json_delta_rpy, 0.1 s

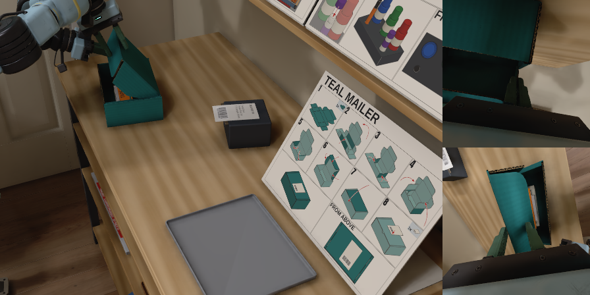R 612 3 999, 35 0 -93, -93 -1 -35, 38. L 604 118 931, 93 0 -38, 1 100 3, 3. Base. Camera 598 -1408 1667, 17 79 -59, 98 -21 0

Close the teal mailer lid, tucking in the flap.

{"right": {"position": {"x": -0.6, "y": -0.2, "z": -0.1}, "grip": 0.28}, "left": {"grip": 0.00}}
